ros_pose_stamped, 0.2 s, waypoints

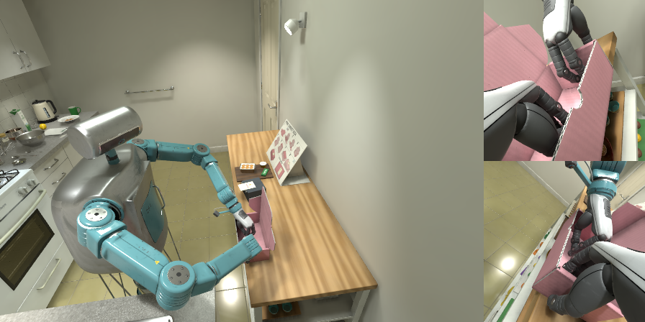R 503 -148 33, 0 0 -100, 14 99 0, 31, tips 17 30 125, 23 76 127, 4 78 126. L 518 -24 15, 7 -14 -99, -70 70 -15, 0, tips 15 -47 117, 24 -51 126, 3 -44 122. Base. Camera 454 -798 911, 7 85 -52, 99 -12 -6
right_pose: {position: {x: 0.5025, y: -0.1476, z: 0.0333}, orientation: {x: -0.070, y: -0.998, z: -0.001, w: 0.001}}
right_gripper: {position: 0.0314}
right_thumb: {thumb_x: 0.0173, thumb_y: 0.0305, thumb_z: 0.1245}
right_index: {index_x: 0.0227, index_y: 0.0761, index_z: 0.1273}
right_middle: {middle_x: 0.0037, middle_y: 0.0777, middle_z: 0.1259}
left_pose: {position: {x: 0.5181, y: -0.0239, z: 0.0154}, orientation: {x: -0.379, y: 0.922, z: -0.077, w: 0.009}}
left_gripper: {position: 0.0000}
left_thumb: {thumb_x: 0.0146, thumb_y: -0.0467, thumb_z: 0.1171}
left_index: {index_x: 0.0241, index_y: -0.0513, index_z: 0.1260}
left_middle: {middle_x: 0.0035, middle_y: -0.0439, middle_z: 0.1224}
base: {forward: 0.0000, left: 0.0000, turn_left: 0.000}

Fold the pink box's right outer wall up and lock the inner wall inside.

right_pose: {position: {x: 0.5042, y: -0.1482, z: 0.0324}, orientation: {x: -0.075, y: -0.997, z: -0.001, w: 0.000}}
right_gripper: {position: 0.0078}
right_thumb: {thumb_x: 0.0175, thumb_y: 0.0338, thumb_z: 0.1243}
right_index: {index_x: 0.0233, index_y: 0.0608, index_z: 0.1278}
right_middle: {middle_x: 0.0037, middle_y: 0.0697, middle_z: 0.1254}
left_pose: {position: {x: 0.5173, y: -0.0216, z: 0.0040}, orientation: {x: -0.382, y: 0.921, z: -0.071, w: 0.006}}
left_thumb: {thumb_x: 0.0100, thumb_y: -0.0426, thumb_z: 0.1193}
left_index: {index_x: 0.0257, index_y: -0.0558, index_z: 0.1272}
left_middle: {middle_x: 0.0014, middle_y: -0.0512, middle_z: 0.1272}
base: {forward: -0.0004, left: 0.0000, turn_left: 0.000}
